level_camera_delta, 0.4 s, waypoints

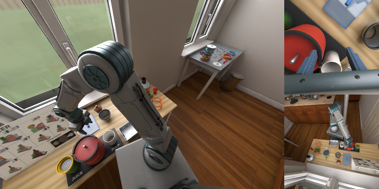R -341 580 237, -1 100 0, 11 0 99, 63. Base. Camera 775, 0 75 66, 100 0 0

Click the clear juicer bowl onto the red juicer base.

R561517576500504499489 B500500500
